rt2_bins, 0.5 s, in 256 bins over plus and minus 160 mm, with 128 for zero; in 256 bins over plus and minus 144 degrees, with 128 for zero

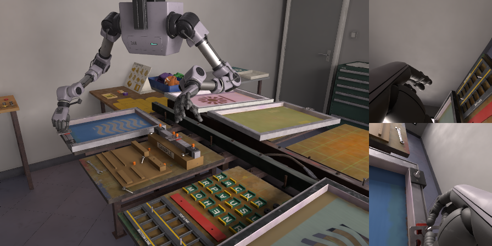R 321 -393 41, 0 0 -100, 91 41 0, 1, tips 15 34 109, 22 58 110, 5 43 74, -11 40 66, -27 37 59. L 427 413 282, 42 53 -74, -90 36 -26, 96, tips 15 12 123, 26 -105 124, 5 -106 125, -16 -106 122, -40 -102 103. Base. Camera 1361 842 668, -84 -40 -36, -43 90 0

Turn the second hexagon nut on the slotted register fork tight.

0 127 126 127 128 128 97 255 129 129 126 128 124 125 128 128 126 128 128 126 128 128 127 128 128 128 128 128 128 0 128 128 128 128 128 128 128 128 128 128 128 128 128 128 128 128 128 128
